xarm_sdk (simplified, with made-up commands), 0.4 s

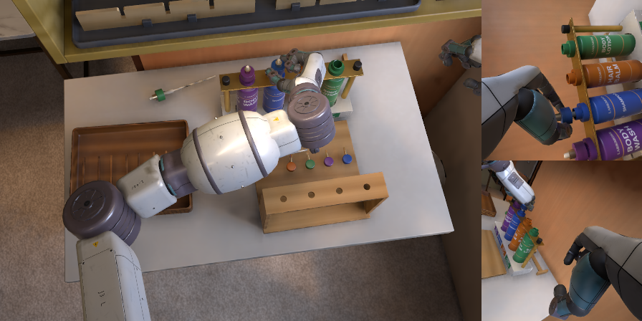R 737 -471 269, 23 21 -95, 70 64 31, 28, tips 24 24 133, 25 91 135, 9 54 93. L 822 -83 243, 65 52 -55, -63 77 -1, 15, tips 22 -33 153, 23 -81 155, 9 -56 78. Base. Camera 263 77 1195, 33 -4 -94, -13 -99 0
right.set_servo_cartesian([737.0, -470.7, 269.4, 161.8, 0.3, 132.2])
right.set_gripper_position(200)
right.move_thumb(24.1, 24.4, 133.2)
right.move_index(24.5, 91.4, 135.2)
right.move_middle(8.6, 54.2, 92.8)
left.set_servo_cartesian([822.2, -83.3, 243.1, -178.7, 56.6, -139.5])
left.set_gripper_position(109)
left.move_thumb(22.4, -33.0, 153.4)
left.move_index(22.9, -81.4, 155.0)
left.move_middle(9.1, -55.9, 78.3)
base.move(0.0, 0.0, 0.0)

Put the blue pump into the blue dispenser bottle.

right.set_servo_cartesian([736.8, -470.7, 269.1, 161.8, 0.3, 132.2])
right.set_gripper_position(199)
right.move_thumb(24.1, 24.5, 133.2)
right.move_index(24.5, 91.6, 134.8)
right.move_middle(8.6, 54.2, 93.0)
left.set_servo_cartesian([822.4, -83.4, 234.9, -179.0, 56.7, -139.8])
left.set_gripper_position(0)
left.move_thumb(23.5, -40.7, 152.0)
left.move_index(24.1, -73.8, 153.4)
left.move_middle(9.1, -55.5, 78.2)
base.move(0.1, 0.0, 0.0)
